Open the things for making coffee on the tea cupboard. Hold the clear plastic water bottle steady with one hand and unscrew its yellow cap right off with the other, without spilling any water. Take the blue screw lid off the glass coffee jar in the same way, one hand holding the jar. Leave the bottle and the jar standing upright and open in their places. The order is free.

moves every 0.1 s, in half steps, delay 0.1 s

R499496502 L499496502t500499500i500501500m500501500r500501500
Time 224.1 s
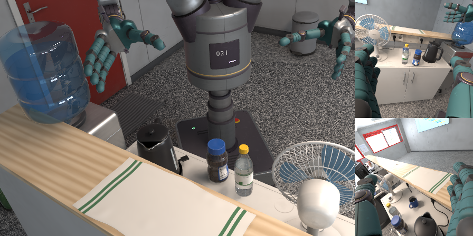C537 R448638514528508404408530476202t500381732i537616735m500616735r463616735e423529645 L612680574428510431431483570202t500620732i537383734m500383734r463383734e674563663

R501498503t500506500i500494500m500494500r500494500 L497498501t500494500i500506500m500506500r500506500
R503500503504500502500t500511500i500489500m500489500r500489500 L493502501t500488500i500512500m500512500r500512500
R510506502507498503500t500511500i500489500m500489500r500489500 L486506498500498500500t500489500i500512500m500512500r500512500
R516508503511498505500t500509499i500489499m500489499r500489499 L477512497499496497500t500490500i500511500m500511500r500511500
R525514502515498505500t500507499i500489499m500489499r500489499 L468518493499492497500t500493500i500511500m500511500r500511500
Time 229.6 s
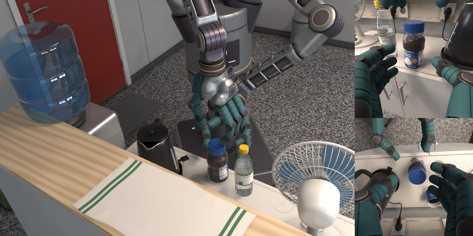C537 R516711513500600500579500439085t500441732i537555734m500555734r463555734e487551593 L523748530470516406405500531096t500564732i537439735m500439735r463439735e632661604

L491498472
L484500447
L479504429
L477506429e471502487
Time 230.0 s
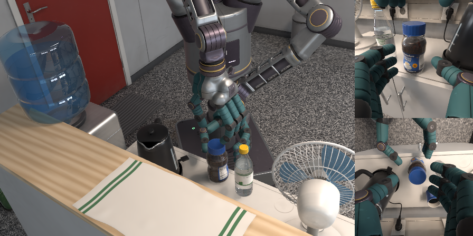C537 R516711513500600500579500439085t500441732i537555734m500555734r463555734e487551593 L520749520470515406405500531096t500564732i537439735m500439735r463439735e627660602

L481506439
L487502459
L493498475
L497498492
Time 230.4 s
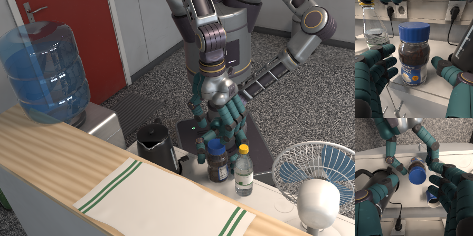C537 R516711513500600500579500439085t500441732i537555734m500555734r463555734e487551593 L517751510470515406405500531096t500564732i537439735m500439735r463439735e623661600

L499496497
hold
hold
L501496503t500498500i500502500m500502500r500502500
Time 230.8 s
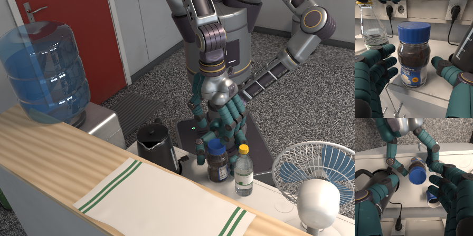C537 R516711513500600500579500439085t500441732i537555734m500555734r463555734e487551593 L516751509470516406405500531096t500564732i537439735m500439735r463439735e623660600

Lt500492500i500508500m500508500r500508500
Lt500488500i500512500m500512500r500512500
Lt500488500i500512500m500512500r500512500
Lt500488500i500512500m500512500r500512500
Lt500488500i500512500m500512500r500501500
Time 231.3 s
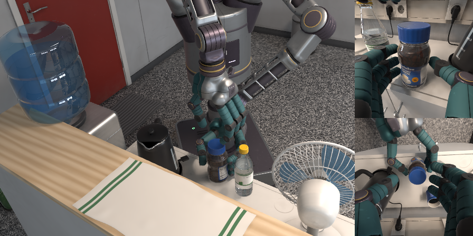C537 R516711513500600500579500439085t500441732i537555734m500555734r463555734e487551593 L517751509470516406405500531073t500553732i537451735m500451735r463450735e623660600

Lt500499500i500501500m500505500r500501500
Lt500491498i500504499m500503499r500506499
Lt500480494i500509497m500508497r500513497
Lt500470491i500515496m500514496r500517496
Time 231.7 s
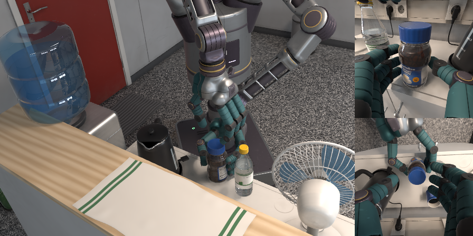C537 R516711513500600500579500439085t500441732i537555734m500555734r463555734e487551593 L517751509470516406405500531066t500550732i537454735m500455735r463452735e623660600

Li500515496
Lt500471492i500517496m500515496r500518496
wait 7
L501492503
L500488504
L500482509
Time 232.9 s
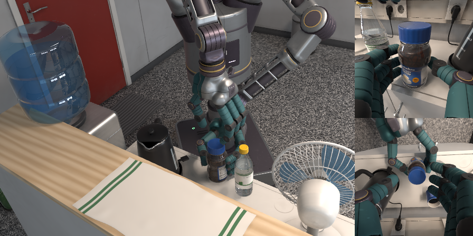C537 R516711513500600500579500439085t500441732i537555734m500555734r463555734e487551593 L517751509470516406405500531064t500549731i537455734m500456734r463453735e623660600

L502476516
L502480521
L501486522
L501494518
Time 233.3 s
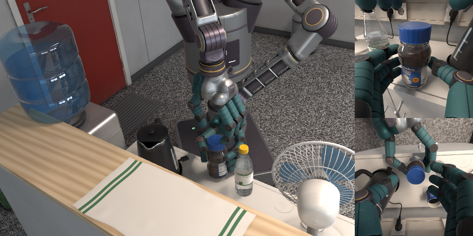C537 R516711513500600500579500439085t500441732i537555734m500555734r463555734e487551593 L517748512470516406405500531064t500549731i537455734m500456734r463453735e625658600

L499494513
L499496506
hold
hold
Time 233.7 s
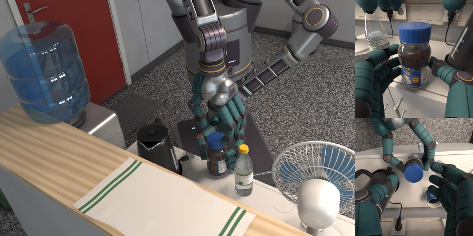C537 R516711513500600500579500439085t500441732i537555734m500555734r463555734e487551593 L517748514470516406405500531064t500549731i537455734m500456734r463453735e625658600

hold
R499504502500508500500
R497514501500514500500 L501494503
R496528500500520500500
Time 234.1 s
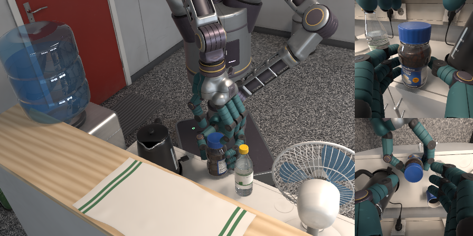C537 R516712513500600501577501436085t500441732i537555734m500555734r463555734e487552593 L517748514470516406405500531064t500549731i537455734m500456734r463453735e625658600

R497534501498520499500e497532477
R499536502498518499500e488534477
R501530503498514499500e486532478
R501518503e490524483
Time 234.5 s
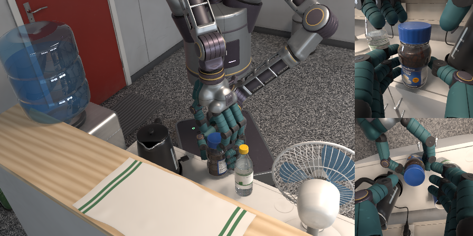C537 R515720512500600501567500426085t500441732i537555734m500555734r463555734e485557589 L517748514470516406405500531064t500549731i537455734m500456734r463453735e625658600

R501508503
R501502503
hold
hold
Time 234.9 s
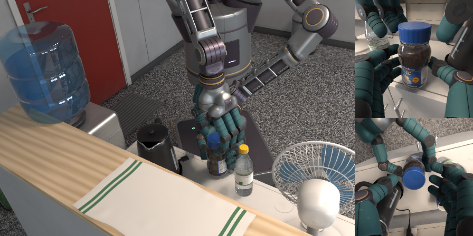C537 R515722512500600500566500425085t500441732i537555734m500555734r463555734e485558589 L517748514470516406405500531064t500549731i537455734m500456734r463453735e625658600

hold
R501494503t500505500i500495500m500495500r500495500
Rt500511500i500489500m500489500r500489500
Rt500512500i500488500m500488500r500488500
Rt500512500i500488500m500488500r500488500
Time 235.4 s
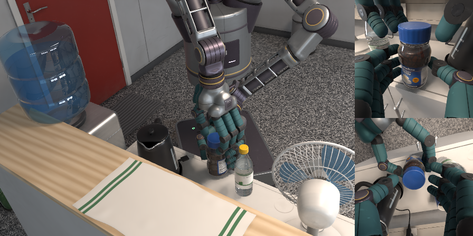C537 R515722512500600500566500425073t500447732i537549734m500549734r463549734e485558589 L517748514470516406405500531064t500549731i537455734m500456734r463453735e625658600

R501496503t500512500i500488500m500488500r500488500
Rt500512500i500489500m500501500r500489500
Rt500499500i500489500r500489500
Ri500489500r500489500
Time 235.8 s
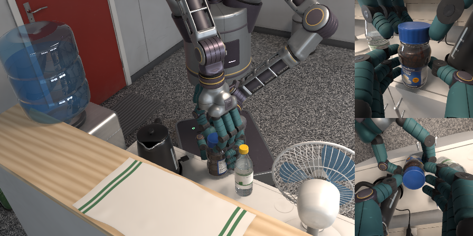C537 R515722512500600500566500425061t500456733i537535734m500545735r463535734e485558589 L517748514470516406405500531064t500549731i537454734m500456734r463453735e625658600

Ri500489500r500489500
Rt500503499i500501500r500501500
Rt500514497i500499499m500494499r500499499
Rt500525493i500495497m500489498r500495497
